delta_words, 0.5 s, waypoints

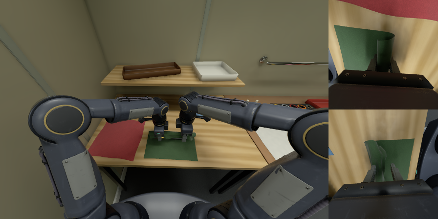R 100 488 336, 0 100 0, -2 0 -100, 42. L -25 535 363, -1 100 0, 3 0 100, 30. Base. Head 0 42. Camera 549, 0 67 74, 100 0 0

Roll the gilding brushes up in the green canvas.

R right 7 down 1 near 20 close 1 L right 0 tipaway 0 close 2 E500500
